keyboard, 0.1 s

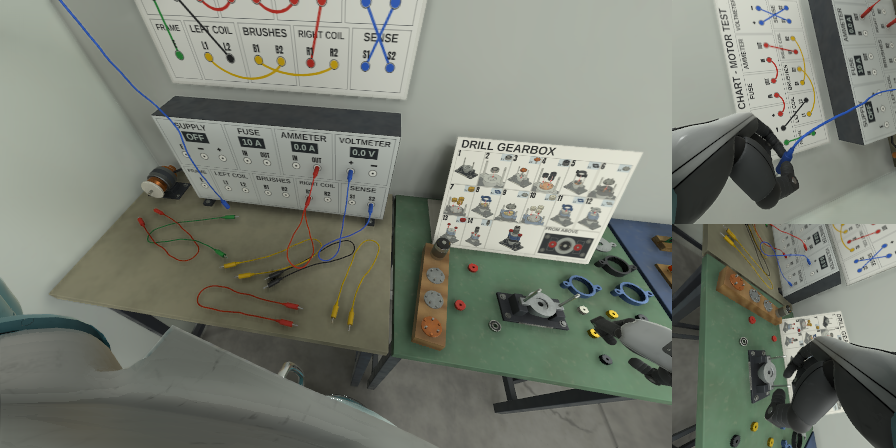R 468 455 104, 35 92 19, -47 0 88, 11, tips 18 28 106, 17 66 108, 6 43 74. L -407 42 482, -58 62 53, -68 0 -74, 2, tips 17 -34 107, 18 -57 108, 6 -45 63. Base. Head 21 51. Camera 617, 0 77 64, 100 0 0

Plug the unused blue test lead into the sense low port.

L> x2
